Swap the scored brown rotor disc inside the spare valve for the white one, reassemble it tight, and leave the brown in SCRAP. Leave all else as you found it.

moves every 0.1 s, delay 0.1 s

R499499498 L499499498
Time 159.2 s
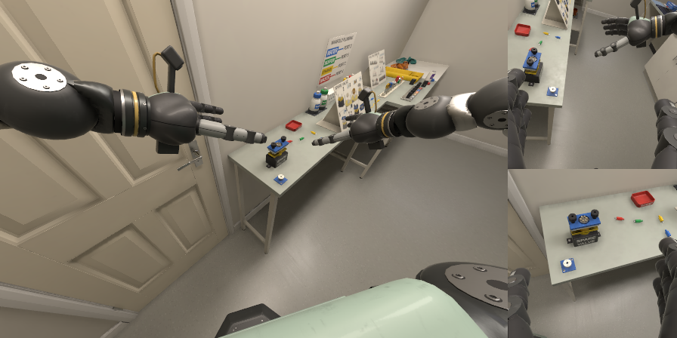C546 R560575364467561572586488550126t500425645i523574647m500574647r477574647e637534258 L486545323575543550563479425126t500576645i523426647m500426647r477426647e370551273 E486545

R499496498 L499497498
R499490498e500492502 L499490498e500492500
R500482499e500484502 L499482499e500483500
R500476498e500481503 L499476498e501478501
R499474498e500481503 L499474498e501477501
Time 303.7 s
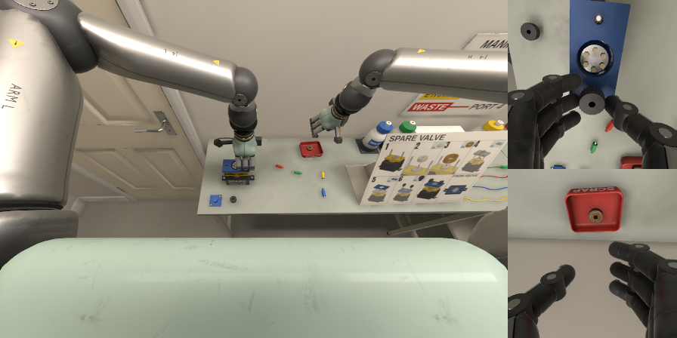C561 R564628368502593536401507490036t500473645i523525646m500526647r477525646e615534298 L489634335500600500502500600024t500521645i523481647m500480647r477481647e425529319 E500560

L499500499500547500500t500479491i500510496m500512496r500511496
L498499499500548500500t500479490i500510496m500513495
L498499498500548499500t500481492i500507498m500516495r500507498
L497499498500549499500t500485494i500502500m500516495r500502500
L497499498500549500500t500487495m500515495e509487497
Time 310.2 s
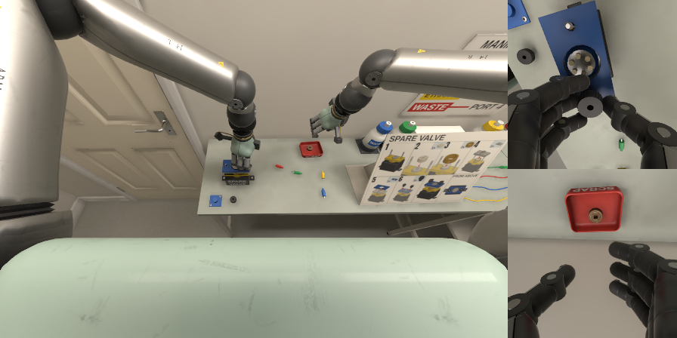C561 R564628368502593536401507490036t500473645i523525646m500526647r477525646e615534297 L488635335500600500541500591021t500518644i523488644m500479647r477489645e432516316 E500560

L500500497499555499500t500491497
L500499497499555499500t500492497i500499500r500499500e498503501
L499499496500556500500t500493498i500499501m500511497
L499500497500555500500e500503501
L499500497500555500500
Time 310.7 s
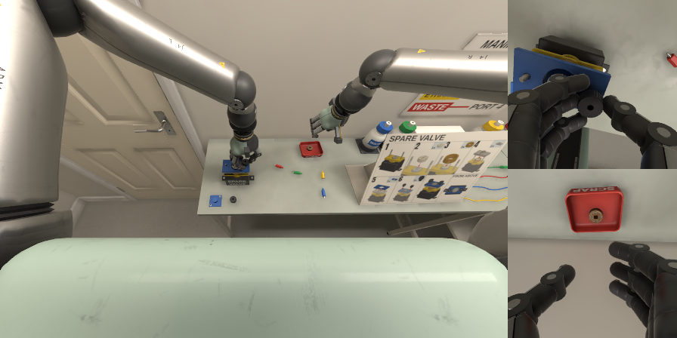C561 R564628368502593536401507490036t500473645i523525646m500526647r477525646e615534297 L488634335500600500599500512021t500519645i523488645m500480647r477488645e433515315 E500560

L498499497499555499500t500493498i500499500m500509498e499503501
L498499498499554500500t500494498m500508498r500499501
L498500498500554500500t500496498m500506498e499504502
L498500498500554500500t500498499m500502499r500499500
L498500499499546499500t500501500m500499500r500501499
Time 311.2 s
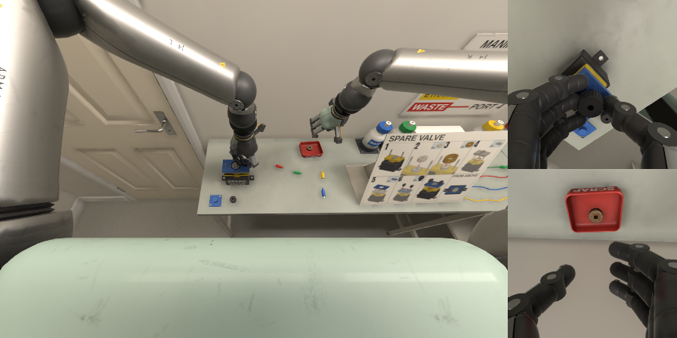C561 R564628368502593536401507490036t500473645i523525646m500526647r477525646e615534298 L488635335500600500562500422022t500519645i523487645m500479647r477487645e433515316 E500560

L498499499500509500500r500500499
L498499499501468500500t500501500i500499500m500499500r500499500
L499500499500450500500i500498500m500499500r500498500
L499500500500446500500t500503500i500496500m500497500r500496500
L499499499501446500500t500506500i500491501m500495500r500491501
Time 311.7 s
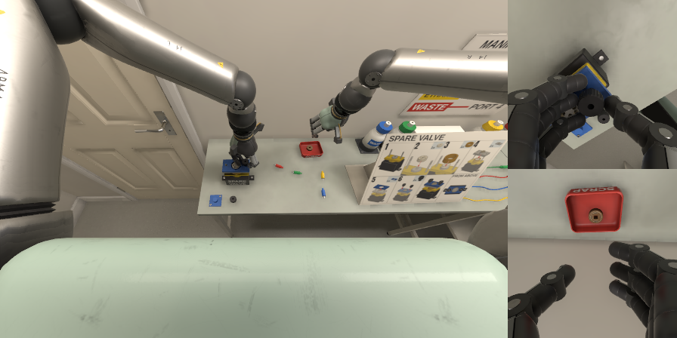C561 R564628368502593536401507490036t500473645i523525646m500526647r477525646e615534298 L488635335500600500580500440026t500521645i523485645m500477647r477486645e431517317 E500560

L499499499501445500500i500491501m500496499r500491501
L500499498500446500500m500499499r500492501
L499500499500446500500i500496501r500495501e495513503
L499500499500447500500m500501500
L499499499500446500500
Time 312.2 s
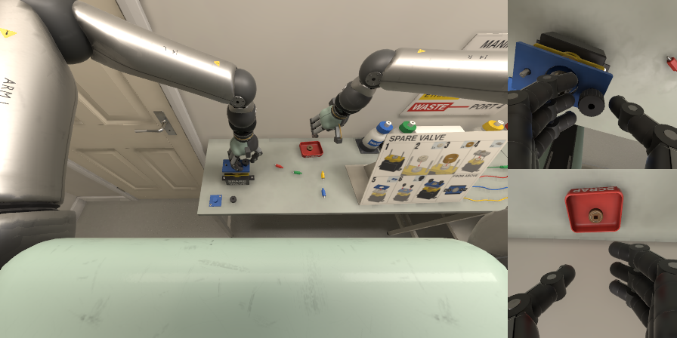C561 R564628368502593536401507490036t500473645i523525646m500526647r477525646e615534298 L488635335500600500593500537035t500527645i523476646m500474646r477476646e426524319 E500560

L499499498500445500500
L499499499500446501500
L499499499500446501500e499510502
L499500499501446500500
L500499499501446500500e498510502
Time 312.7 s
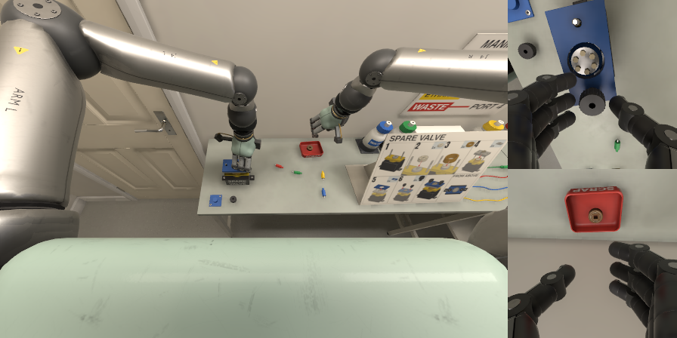C561 R564628368502593536401507490036t500473645i523525646m500526647r477525646e615534298 L488634335500600500515500599035t500527645i523475647m500475646r477475646e423531320 E500560

L499500498500446500500e502502501
L499499499500446500500
L499499499500446500500e503499500
L499499499500447500500e503498500
L499499498500446500500e501501500
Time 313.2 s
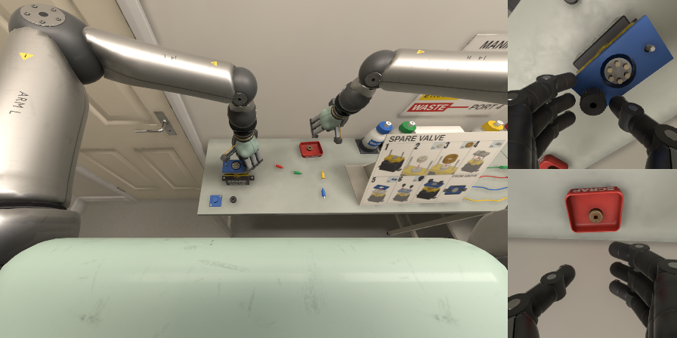C561 R564628368502593536401507490036t500473645i523525646m500526647r477525646e615534298 L488635335500600500423500564035t500527645i523475647m500475646r477475646e423534320 E500560

L499500498500446500500e502500500
L499499499501446500500
L499499499501445500500e501500500
L499500499500445500500e502498500
L499499499500446500500
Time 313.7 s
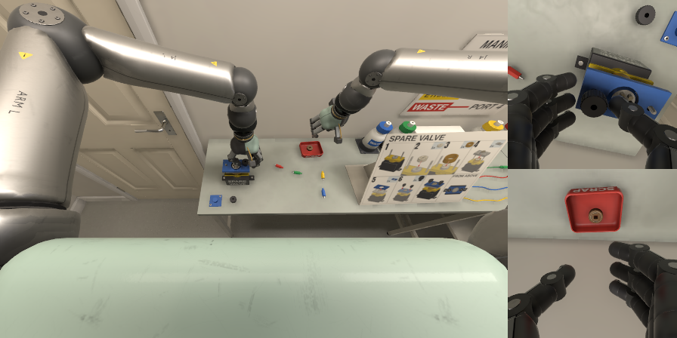C561 R564628368502593536401507490036t500473645i523525646m500526647r477525646e615534298 L489635335500600500406500467035t500527645i523475647m500475646r477475646e423533320 E500560

L498499499500446500500t500498500i500502500m500501500r500501500e500501500
L499500499500446500500t500495500i500505500m500505500r500504500e501499500
L499499498500450500500t500495500i500505500
L499499498500469500500t500495500i500505500m500505500r500504500
Lt500495500i500504500m500505500r500504500
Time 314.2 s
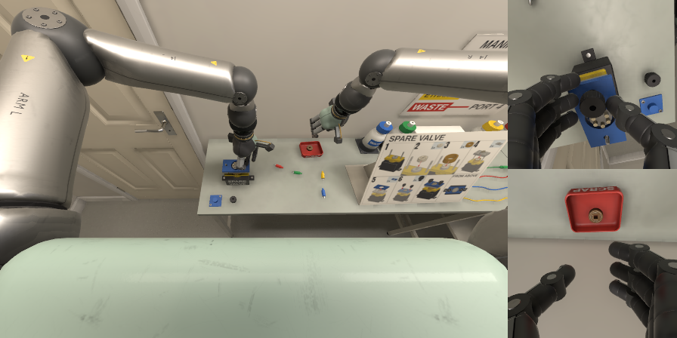C561 R564628368502593536401507490036t500473645i523525646m500526647r477525646e615534298 L488635335500600499467500406028t500524645i523479647m500478646r477478646e422535320 E500560

Lr500504500
L499499499501500500500t500489496i500505498m500505498r500504499
Lt500479490i500510496m500511496r500508497
Lt500475487i500512495m500514495r500510496
L499499500500504500500t500480490i500507497m500513495r500506497
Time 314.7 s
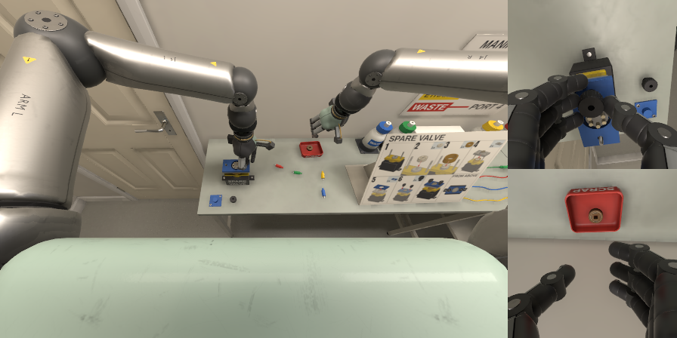C561 R564628368502593536401507490036t500473645i523525646m500526647r477525646e615534298 L488635334500600500476500403021t500518644i523489644m500479647r477486644e422535320 E500560

L500499501500523500500t500481492i500504499m500516495r500504499
L500498502500543499500t500483493e505489499
L500498502500553499500i500500501
L500499502500555500500r500500501e507486498
L501499501500555500500t500485494i500498501m500514496r500498501
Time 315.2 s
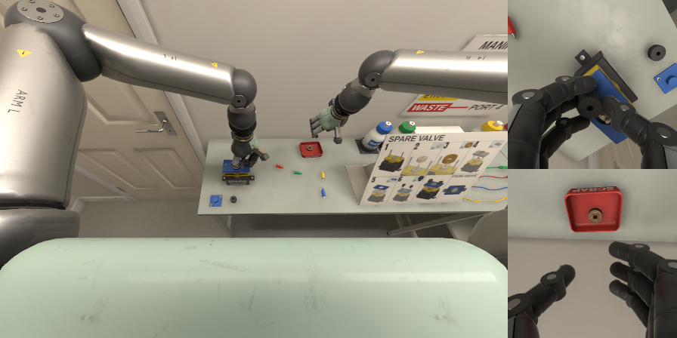C561 R564628368502593536401507490036t500473645i523525646m500526647r477525646e616534298 L488635334500600500423500436021t500518644i523494643m500479647r477492643e423532320 E500560

L501498501500555500500t500487495i500498501m500512496r500497501
L501499501499555500500t500489496i500497501m500512497r500497501e508486498
L502499500499555499500t500490496i500497501m500511497r500497501
L502499500500556499500t500490497i500497501
L502499499500555499500t500490497r500498501e510487497
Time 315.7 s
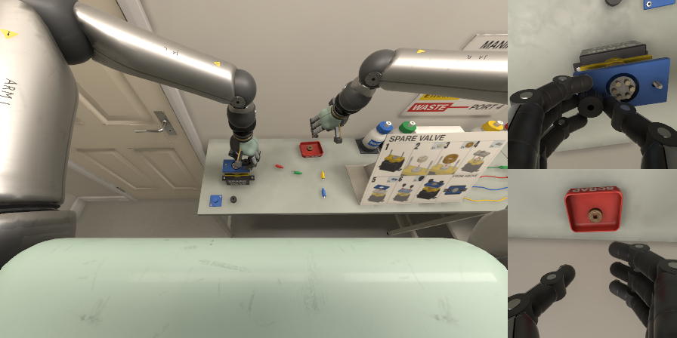C561 R564628368502593536401507490036t500473645i523525646m500526647r477525646e616534298 L488635335500600500406500533021t500518644i523491644m500479647r477488644e427525319 E500560

L502499499500555500500m500510497
L502499499500555500500r500499500
L502499498500556499500e511487496
L501499498500555499500t500491496m500509497
L501499498500556500500i500499500r500499500e506495498
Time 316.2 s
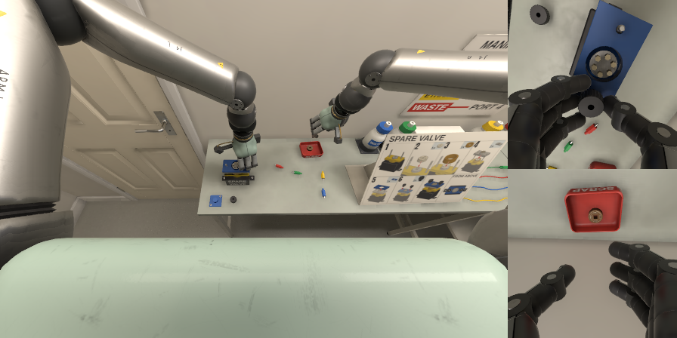C561 R564628368502593536401507490036t500473645i523525646m500526647r477525646e616534298 L488635335500600500479500598022t500519645i523489645m500480647r477487645e431517316 E500560

L501499497499556500500
L501499497499555500500t500490496i500501500m500510497r500501500e501502501
L500499497500555499500t500486495i500502499m500512496r500502499
L500499497500555499500t500485494i500503499m500513496r500503499e499502501
L500499497500555500500
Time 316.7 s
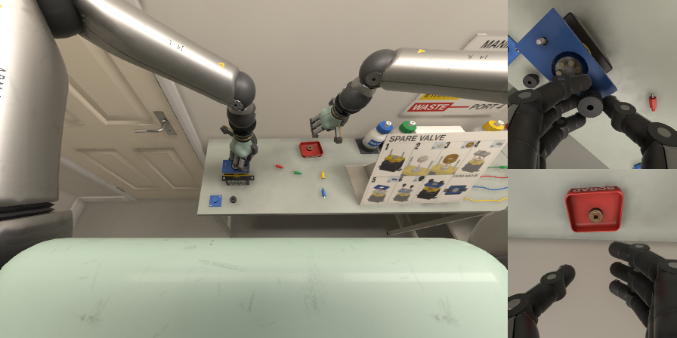C561 R564628368502593536401507490036t500473645i523525646m500526647r477525646e615534297 L488635335500600500574500568021t500518644i523490644m500479647r477487644e433515315 E500560

L499499497499555500500t500486495e500503501
L498499497499555500500t500488496
L498499497499555500500t500489496i500499500r500499500e499503501
L498499498500556500500t500491497i500498501m500511497r500499501
L497500498500555499500t500492497m500510497r500498501e499502501
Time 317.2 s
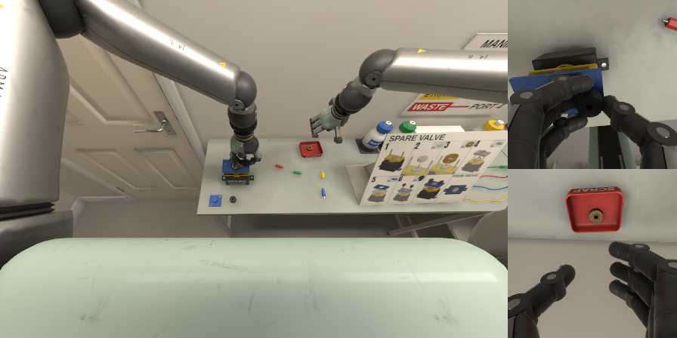C561 R564628368502593536401507490036t500473645i523525646m500526647r477525646e615534297 L489635335500600500596500472021t500517644i523491644m500479647r477489644e433515316 E500560

L497499498500555499500t500495498m500507498
L497500499500555500500t500498500i500501500m500503500r500500499
L498500500500548500500t500499500i500501499m500499500r500501499
L498499499500509500500t500500499i500500499r500500499
L498499499500468500500t500500499i500499500m500499500r500499500
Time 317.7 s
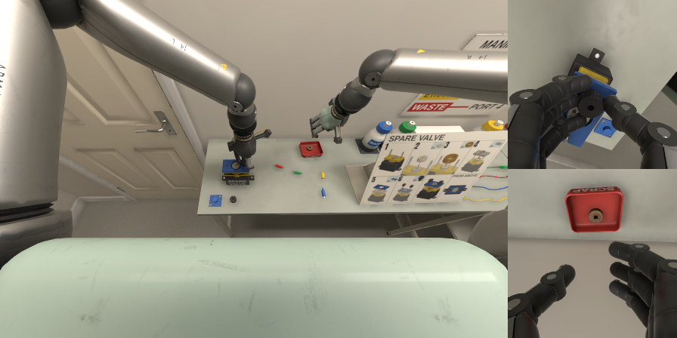C561 R564628368502593536401507490036t500473645i523525646m500526647r477525646e615534298 L488635335500600500538500407024t500519645i523491644m500478647r477488644e435512315 E500560

L498500500500450500500t500500499i500498500m500499499r500498500
L499500500500446500500t500502500i500496501m500497500r500496501
L499499499500446500500t500506500i500490501m500494500r500492501
L499499499500446500500t500507500i500489502m500496500r500491502
L499500499501446501500i500490502m500499500r500492502
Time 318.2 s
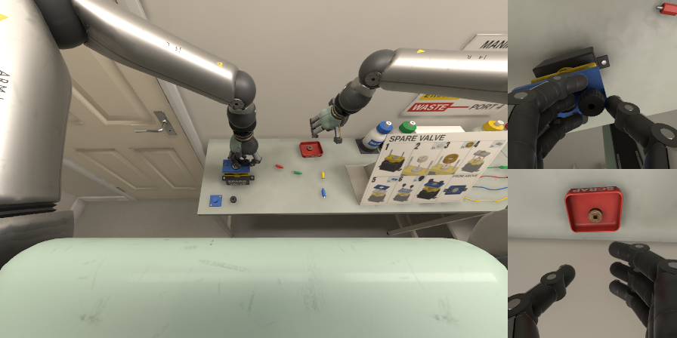C561 R564628368502593536401507490036t500473645i523525646m500526647r477525646e615534298 L488635335500600500594500467030t500522645i523486644m500475647r477484644e430519317 E500560

L499500498501445501500t500502500m500502499
L499499499500445500500i500496501m500502500r500497501e495513503
L499499499500446500500
L499499498501447500500
L499500498501446500500r500499500
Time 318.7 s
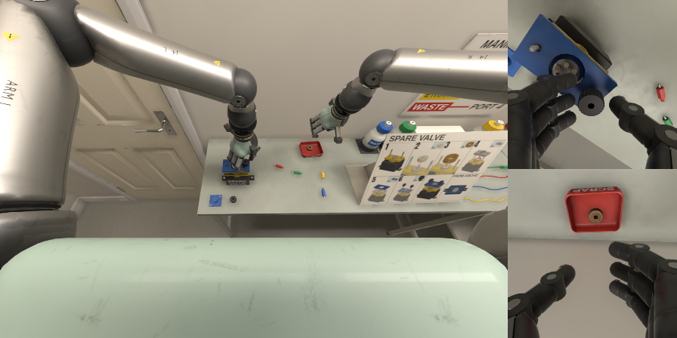C561 R564628368502593536401507490036t500473645i523525646m500526647r477525646e615534298 L488635335500600500570500571035t500527645i523476647m500475647r477476646e426526319 E500560

L499500499500446500500
L499499499500446500500e498511502
L500499499500446500500
L500499499500446500500e499508501
L499500499500446500500e502500500
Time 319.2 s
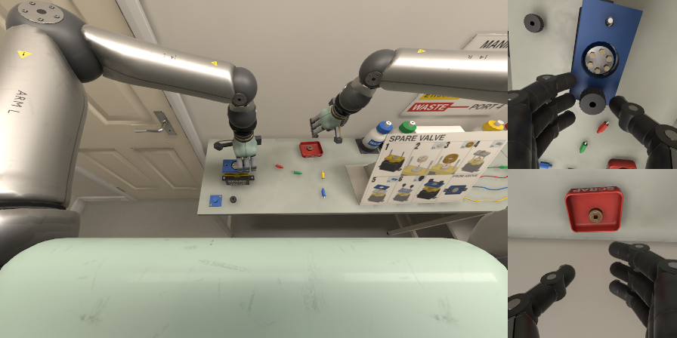C561 R564628368502593536401507490036t500473645i523525646m500526647r477525646e615534298 L489635335500600500475500597035t500527645i523475647m500475647r477475647e423533320 E500560

L499499499501446500500
L499499498500446501500e502500501
L498500498500446500500e502498500
L499499499501446500500
L498499499500445500500e500501500
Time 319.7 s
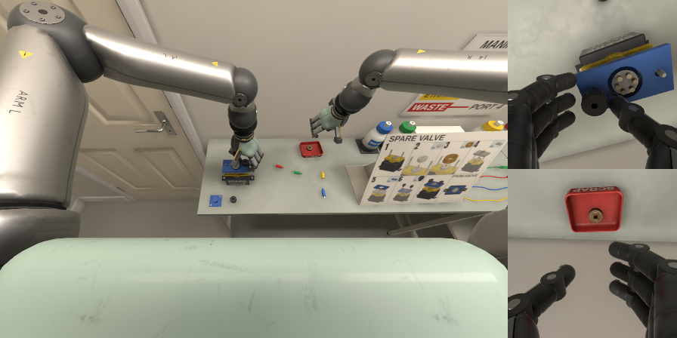C561 R564628368502593536401507490036t500473645i523525646m500526647r477525646e615534298 L488635335500600500404500529035t500527645i523475647m500475647r477475647e423533320 E500560

L499499500500446500500
L500499499500446500500e501499500
L499500498500447500500e501498500
L499499498501446500500t500499500i500502500m500502500r500502500
L499499499501445500500t500495500i500505500m500505500r500505500e497510501
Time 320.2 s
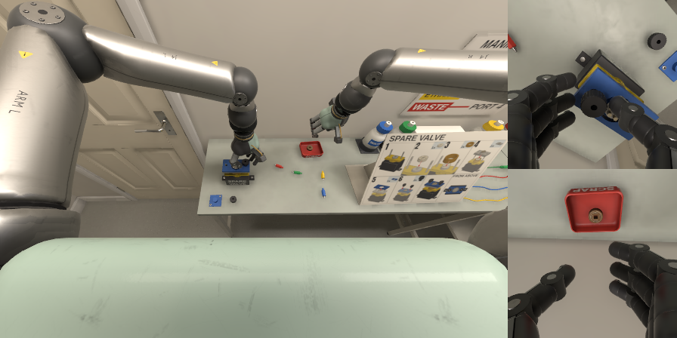C561 R564628368502593536401507490036t500473645i523525646m500526647r477525646e615534298 L488635335500600500419500441035t500527645i523475647m500475647r477475647e423533320 E500560

L499499499500449500500i500505500m500505500
L499499499500468500500t500495500i500505500m500506500r500505500
Lt500495500i500504500m500505500r500505500
Lt500498500i500501500m500501500r500501500
Lt500488496i500505498m500506498r500505498
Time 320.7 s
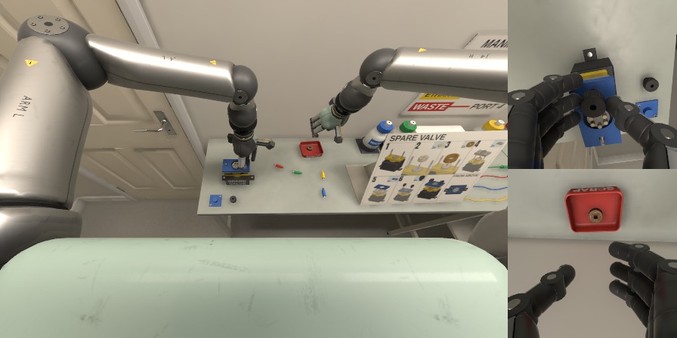C561 R564627368502593536401507490036t500473645i523525646m500526647r477525646e615534298 L488634335500600500476500403024t500522645i523482647m500481647r477482647e422537320 E500560

L499500499500504500500t500479491i500510496m500511495r500509496
L499500499500523500500t500476489i500511496m500514495r500510496
L499499500500543499500t500477489i500508497m500515494r500508497e503489499
L499499501500552499500t500478490i500506498m500518494r500506499
L500499502500555500500t500481492i500503500r500503500
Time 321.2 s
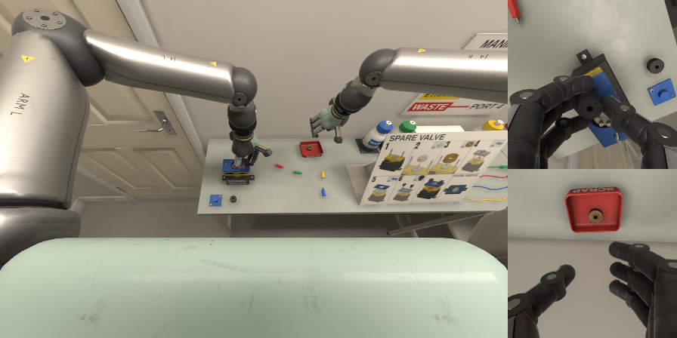C561 R564628368502593536401507490036t500473645i523525646m500526647r477525646e616534298 L488635334500600500438500422020t500517644i523493642m500479647r477492642e422535321 E500560

L501498502500556500500t500483493i500500501m500517495r500500501
L501499502500555499500t500485494i500498501m500514496r500498501e507486498
L501499501500554499500t500488496i500496502m500512497r500496502
L502499501500555500500t500491497i500495502m500510498r500495502
L502499500500555500500t500493498m500510498r500495502e510487498
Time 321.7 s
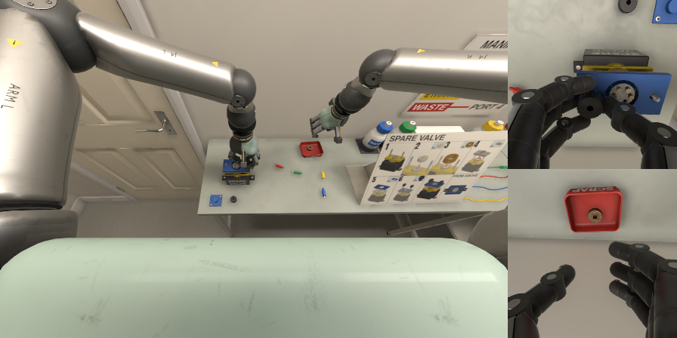C561 R564628368502593536401507490036t500473645i523525646m500526647r477525646e616534298 L488635335500600500401500514021t500518644i523492644m500479647r477492644e425528319 E500560

L502499500500555499500t500494498i500496501m500508498r500496501
L502499500500555499500t500495498i500497501r500497501
L502500499500555500500i500497501m500507498r500497500e511487497
L502500499500555500500t500494498m500508497r500499500
L501499499500554499500t500491497i500501499m500509497r500501499e510487496
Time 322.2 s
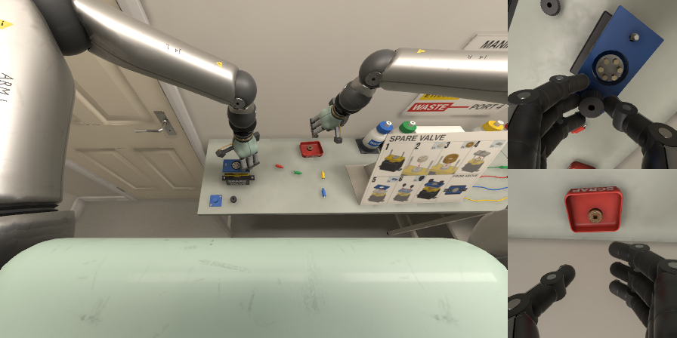C561 R564628368502593536401507490036t500473645i523525646m500526647r477525646e616534298 L488635335499600500461500592022t500520645i523487645m500480647r477486645e429521318 E500560

L501500498500555499500t500488496i500503499m500511497r500503499
L501499498500555499500t500486495i500504499m500512497r500504499
L501499498499555500500i500503499m500512496e505497499
L501500497499556500500m500513496
L501500496500555500500t500490496m500511497e501502501
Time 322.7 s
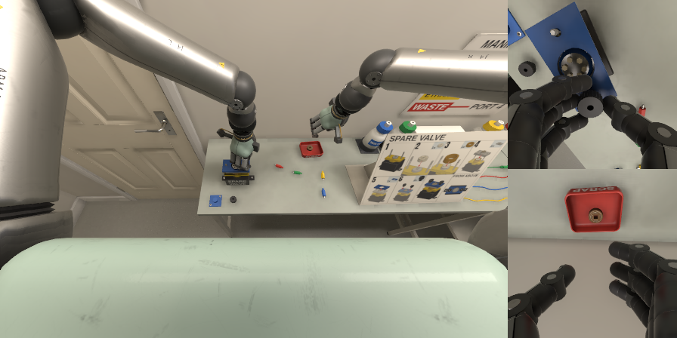C561 R564628368502593536401507490036t500473645i523525646m500526647r477525646e615534297 L488635335500600500558500582021t500519644i523491644m500480647r477490644e433515316 E500560

L500499496500555499500t500492497i500498501m500510497r500498501e500502501
L499500497499555499500t500494498e499502501
L499500497500555500500t500495498i500497501m500509497r500497501e499504502
L499499497500555500500t500495499m500509498e499502501
L499500497499556500500m500510498e500503501
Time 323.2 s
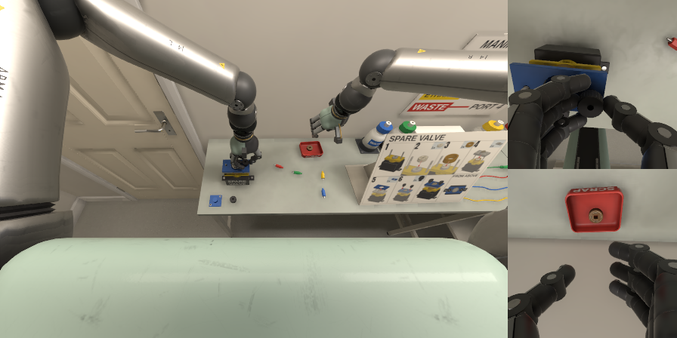C561 R564628368502593536401507490036t500473645i523525646m500526647r477525646e615534297 L488635335500600500600500493022t500519644i523489645m500479647r477488645e433516316 E500560

L498500498499555500500t500493498m500511497e500502501
L498500498500554499500t500495498m500508497
L498500498500554499500t500498499m500503499
L498500498500546500500t500501500m500499500
L498500499500508500500i500499500m500499500r500499500
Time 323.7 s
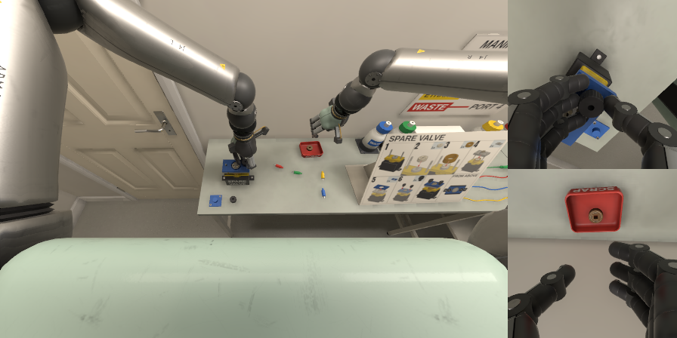C561 R564628368502593536401507490036t500473645i523525646m500526647r477525646e615534298 L489635335500600500546500411023t500520645i523488645m500479647r477487645e434514315 E500560

L498500499500468500500t500501500m500499500
L498499500500450500500t500501500i500498500m500499500r500498500
L499499500500446500500t500503500i500496500m500497500r500496500e493511504
L499499499500446500500t500506500i500491501m500495500r500491501
L500499498501445501500t500507500i500491501m500497499r500491501
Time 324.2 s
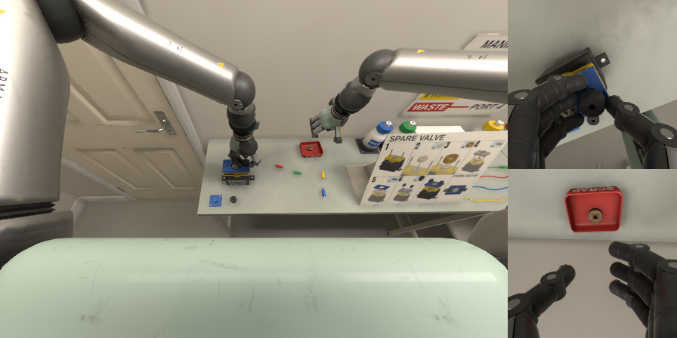C561 R564628368502593536401507489036t500473645i523525646m500526647r477525646e615534298 L488635335500600500591499458029t500523645i523485645m500476648r477484645e432517316 E500560

L500499498501446500500t500504500i500492501m500499499r500493501
L500499499501446500500t500501500
L499500499500446500500
L499500499500446500500r500499500
L499499499500446500500e496512503
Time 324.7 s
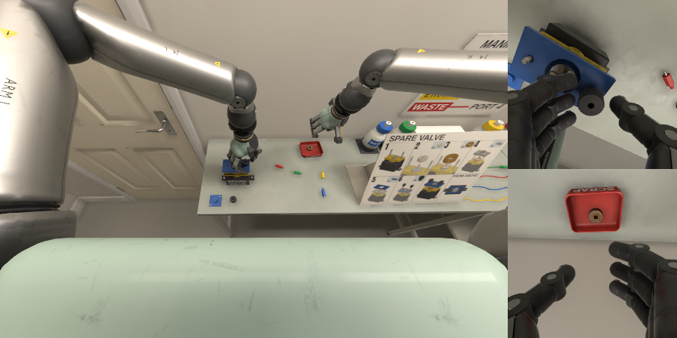C561 R564628368502593536401507490036t500473645i523525646m500526647r477525646e615534298 L488635335500600500583500556035t500527645i523476646m500475647r477476646e427525319 E500560

L499499499500446500500r500499500
L499500498500446500500
L499500498500446501500
L499499499500446501500e499511502
L499499499501445500500
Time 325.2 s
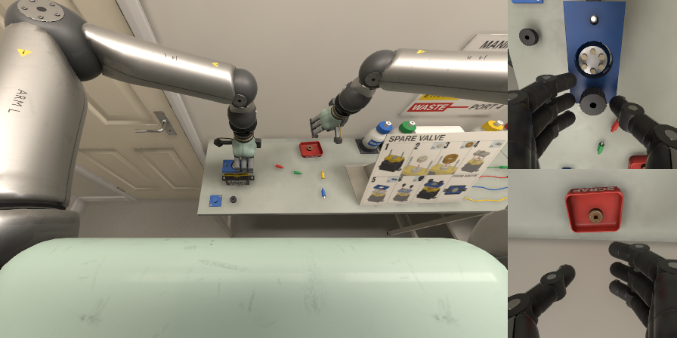C561 R564628368502593536401507490036t500473645i523525646m500526647r477525646e615534298 L488635335500600500506500600035t500527645i523476646m500475647r477475646e424532320 E500560

L499499499501446500500e500501500
L499499499500446500500
L499499499500446500500e501504501
L499500499500446500500e502498500
L499500499500446500500
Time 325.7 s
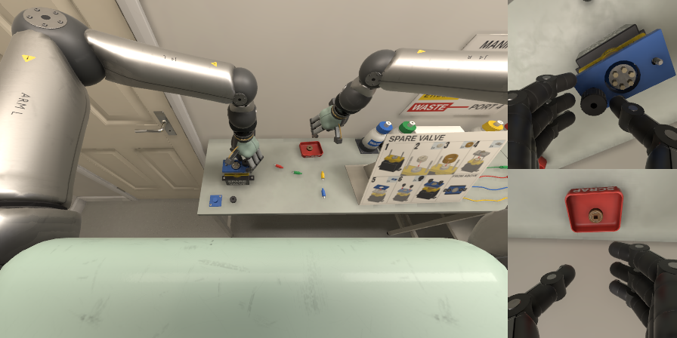C561 R564628368502593536401507490036t500473645i523525646m500526647r477525646e615534298 L488635335500600500412500547035t500527645i523476646m500475647r477475646e423535320 E500560

L499499498500446500500e502499500
L499499499500446500500e502498500
L499499499501445500500e501501500
L498500499501445500500e501501500
L499499499500446500500t500498500i500501500m500502500r500501500
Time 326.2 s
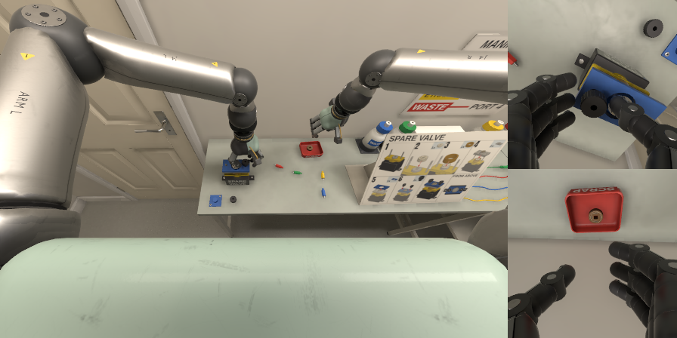C561 R564628368502593536401507490036t500473645i523525646m500526647r477525646e615534298 L488635335500600500414500448035t500527645i523476646m500475647r477475646e423534320 E500560

L499499499500447500500t500495500i500504500m500505500r500504500e498508501
L499499498500450500500t500495500
L499499498500468500500t500495500i500504500m500505500r500504500
Lt500495500i500504500m500505500r500504500
Lt500499500i500504500r500504500
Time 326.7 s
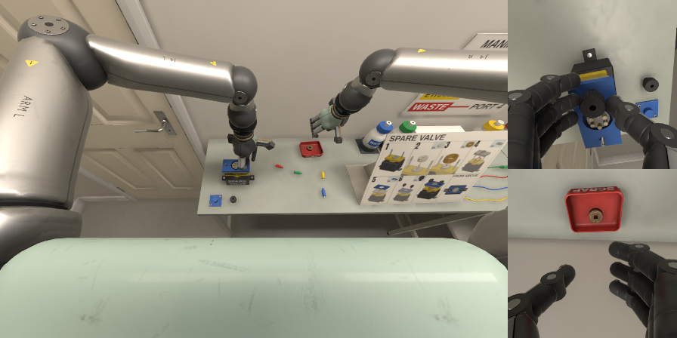C561 R564628368502593536401507490036t500473645i523525646m500526647r477525646e615534298 L488635335500600500476500403025t500522645i523480646m500480647r477479646e422537320 E500560

Lt500489496i500504499m500505498r500504499
L499500499500504500500t500478490i500509497m500511496r500509497
L499500499500523500500t500473486i500511495m500514494r500511495
L499499500500543500500t500476489i500508497r500508497e504488499
L500499501500552499500t500478490i500505498m500518494r500505498
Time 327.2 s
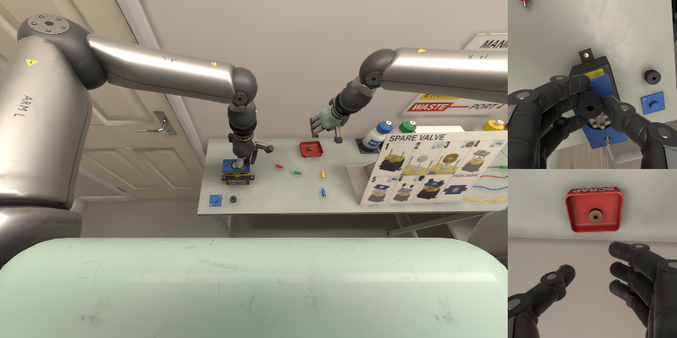C561 R564628368502593536401507490036t500473645i523525646m500526647r477525646e616534298 L488635334500600499454499411020t500517643i523491643m500479647r477490643e422537321 E500560

L501498502500554499500t500481492i500502500r500502500
L501498502500555499500t500483493i500500501m500518495r500500501e507488499
L502499502500555500500t500484493i500498501m500517495r500498501
L502499501500555500500t500486494i500497501m500514496r500497501e509485498
L502499500500555499500t500488496i500496502m500512497r500497502
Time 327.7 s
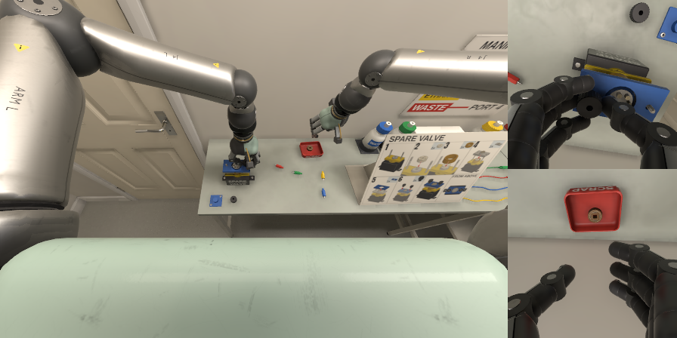C561 R564628368503593536401507490036t500473645i523525646m500526647r477525646e616534298 L488636335499600499400499492020t500517644i523492643m500479647r477492643e425530320 E500560

L503498500500555499500t500490496m500511497r500497501
L503499500500555499500t500490497i500497501m500512497r500497501e510488498
L502499499500555499500t500491497m500511497
L502499498500555500500t500492497i500498500r500498500
L502499498500555500500m500510497e512486496
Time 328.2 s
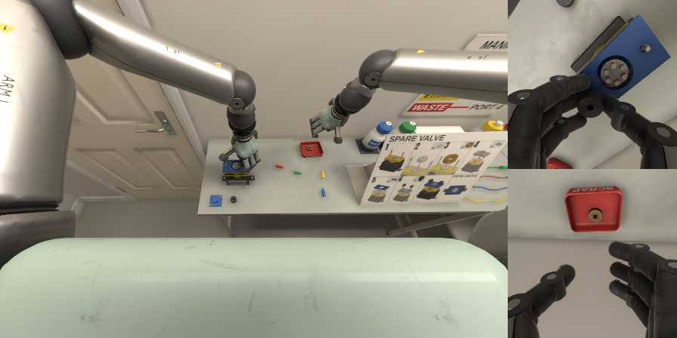C561 R564628368502593536401507490036t500473645i523525646m500526647r477525646e616534298 L488635335500600500442500581021t500518645i523488645m500480647r477488644e428523318 E500560

L502499498500555499500
L502500498500555499500t500489496m500511497
L501499498500555500500t500487495i500501500r500501500
L501499497499556500500i500502500m500512496r500502500e506496499
L501500497499556500500t500486495m500513496e499505502
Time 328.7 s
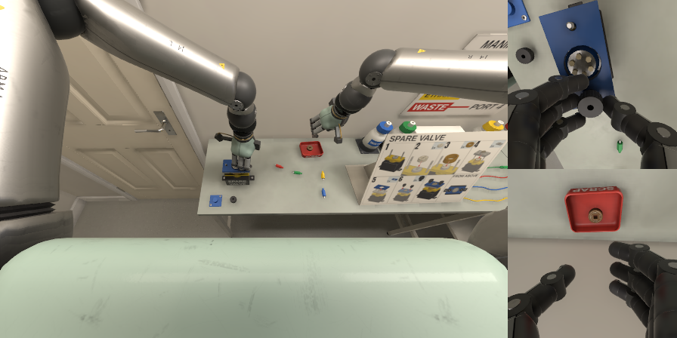C561 R564628368502593536401507490036t500473645i523525646m500526647r477525646e616534297 L488635335499600501540500592021t500518644i523487645m500480647r477487644e433515316 E500560

L500500497499555499500t500487495
L499499496500554499500t500489496m500512496e499502501
L499499496500555499500t500491497i500499500m500510497r500499500e501502501
L499500497499555500500t500493498i500498501r500498501e500503501
L498500497500555500500t500494498i500497501m500509498r500497501
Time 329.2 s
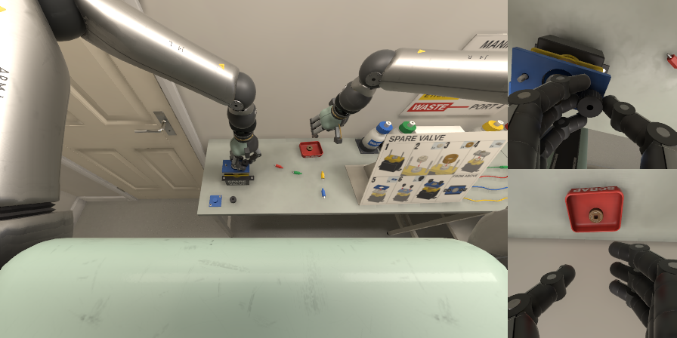C561 R564628368502593536401507490036t500473645i523525646m500526647r477525646e615534297 L488635335500600500599500514021t500518645i523488645m500479647r477488644e432516316 E500560

L498499497500555500500e500502501
L498499498500555500500t500495499m500508498
L498500498499555500500t500496499m500507498e499502501
L498500498499555500500t500499499m500502499
L498500499500547499500t500500499m500499500
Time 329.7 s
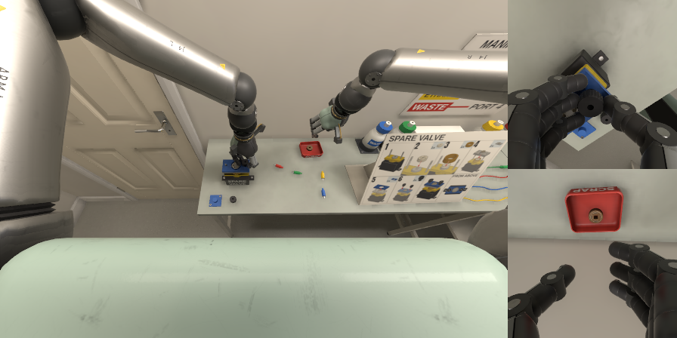C561 R564628368502593536401507490036t500473645i523525646m500526647r477525646e615534298 L488635335500600500563500422022t500519645i523486645m500479647r477486645e433515316 E500560

L498500499500514500500
L498499499500478500500t500501500i500499500m500499500r500499500
L499499499500461500500i500498500m500498500r500498500
L499500500500458500500t500503500i500496500m500497500r500496500
L499500500501458500500t500507500i500492501m500495500r500492501
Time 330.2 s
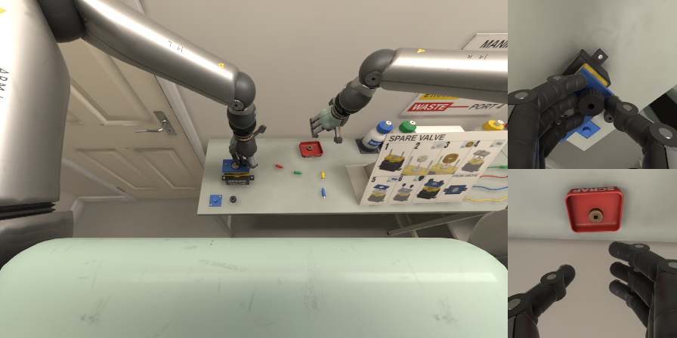C561 R564628368502593536401507490036t500473645i523525646m500526647r477525646e615534298 L488635335500600500571500429026t500521645i523485645m500477647r477485645e432516316 E500560

L500499499501458500500t500501500i500499501m500504499r500499501
L500499498500458500500m500507499
L499499498500461500500t500499500r500503501
L499499499500476500500i500499500m500501500r500499500
L499499499500492500500t500492498i500503499m500504499r500502499
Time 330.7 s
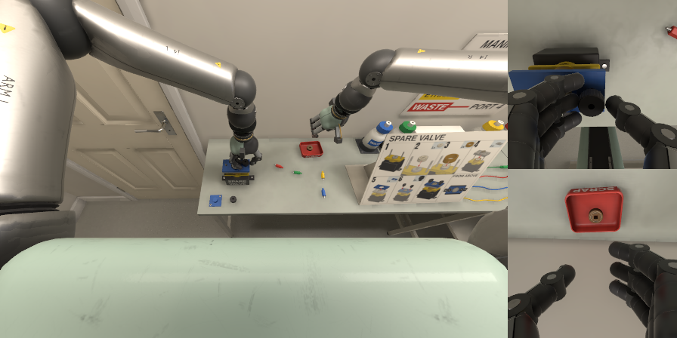C561 R564628368502593536401507490036t500473645i523525646m500526647r477525646e615534298 L488635335500600500600500497026t500523645i523483646m500479647r477482647e428523318 E500560

Lt500482493i500508497m500509497r500508497
Lt500473487i500514495m500515494r500513495
L499500498500503500500t500474486i500512495m500516493r500512495
L498499498500521500500t500476489i500509497m500519493r500509497
L496499498500540500500t500481492i500503500r500503500
